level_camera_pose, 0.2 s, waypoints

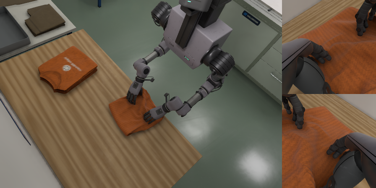R 189 1338 814, 17 98 -11, -56 0 -83, 79, tips 15 1 124, 25 94 126, 5 95 125, -15 97 121, -38 93 107. L 290 1337 693, -8 98 19, 90 -1 44, 83, tips 15 1 124, 25 -95 126, 5 -99 125, -16 -100 120, -38 -93 107. Base. Camera 1362, 14 84 53, 99 -16 0
R547834454517598489444500417079t500500500i500500500m500500500r500500500l500500500 L572834423492598519590499544083t500500500i500500500m500500500r500500500l500500500 B500500500

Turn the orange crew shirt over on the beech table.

R548835454517598489444501417092t500490499m500506500r500507499 L573834424491598519590500544083m500501500r500498500
